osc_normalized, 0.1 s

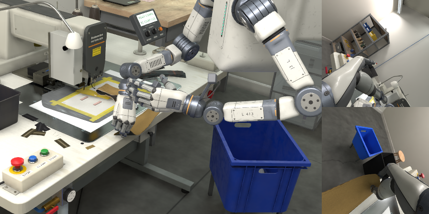R 367 -60 8, 19 -16 -97, 3 99 -16, 0, tips 16 36 122, 17 50 124, 6 44 66, -10 40 59, -21 40 53. L 329 95 281, 42 -90 13, -90 -43 -4, 96, tips 15 12 123, 21 -106 124, 4 -106 125, -13 -107 122, -28 -104 102. Camera 583 1324 813, -22 -87 -44, -98 20 9

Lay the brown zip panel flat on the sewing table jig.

[0.017, -0.039, 0.056, 0.000, -0.074, -0.045, 1.00, -0.002, -0.011, 0.007, -0.002, 0.014, 0.010, 0.000, 0.004, -0.008, 0.000, 0.000, 0.000, 0.000, 0.000, 0.000, 0.000, 0.000, 0.000, 0.000, 0.000, 0.000, -1.00, 0.000, 0.000, 0.000, 0.000, 0.000, 0.000, 0.000, 0.000, 0.000, 0.000, 0.000, 0.000, 0.000, 0.000, 0.000]
